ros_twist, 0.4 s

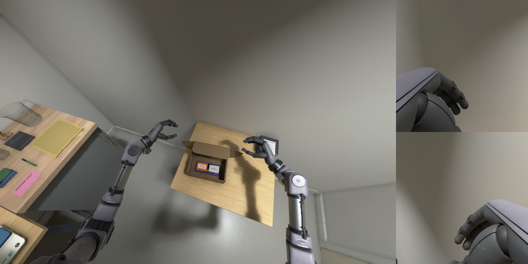R 530 -157 290, 15 95 -28, 90 -1 44, 24, tips 15 27 124, 22 66 125, 5 66 125, -13 67 122, -32 68 109. L 558 213 257, 41 -78 -48, -83 -10 -55, 36, tips 15 -22 124, 23 -72 125, 5 -72 125, -13 -73 122, -34 -73 109. Base. Head 12 60. Camera 225 14 875, 49 10 -87, 21 -98 0

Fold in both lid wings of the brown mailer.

right_twist: {linear: {x: 0.003, y: -0.105, z: -0.135}, angular: {x: 0.45, y: 0.48, z: -0.20}}
right_gripper: {position: 0.024}
right_thumb: {thumb_x: 0.000, thumb_y: 0.000, thumb_z: 0.000}
right_index: {index_x: 0.000, index_y: 0.000, index_z: 0.000}
right_middle: {middle_x: 0.000, middle_y: 0.000, middle_z: 0.000}
right_ring: {ring_x: 0.000, ring_y: 0.000, ring_z: 0.000}
right_little: {little_x: 0.000, little_y: 0.000, little_z: 0.000}
left_twist: {linear: {x: -0.017, y: 0.006, z: -0.063}, angular: {x: -0.55, y: 0.35, z: -0.05}}
left_gripper: {position: 0.032}
left_thumb: {thumb_x: 0.001, thumb_y: -0.004, thumb_z: 0.000}
left_index: {index_x: 0.000, index_y: 0.001, index_z: 0.000}
left_middle: {middle_x: 0.000, middle_y: 0.005, middle_z: -0.001}
left_ring: {ring_x: 0.000, ring_y: 0.000, ring_z: 0.000}
left_little: {little_x: 0.000, little_y: 0.000, little_z: 0.000}
cmd_vel: {linear: {x: 0.000, y: 0.000}, angular: {z: 0.000}}
head: {pan: 0.00, tilt: 0.00}
